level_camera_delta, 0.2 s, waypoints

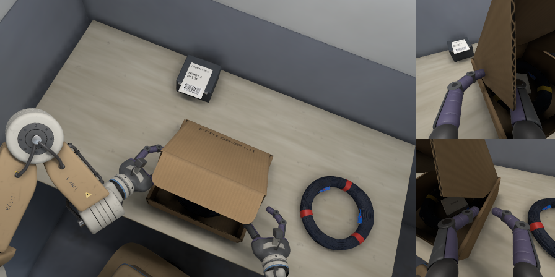R 228 930 141, -2 51 86, 100 4 0, 23, tips 0 -21 146, 0 19 147. L -32 898 287, 63 40 66, 72 0 -69, 0, tips 0 8 145, 0 -7 145. Base. Camera 1864, 8 93 35, 100 -9 0

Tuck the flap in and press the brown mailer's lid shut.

R529488486498496498508t500495500i500505500 L501502499500500500500t500491496i500510496 B500500500
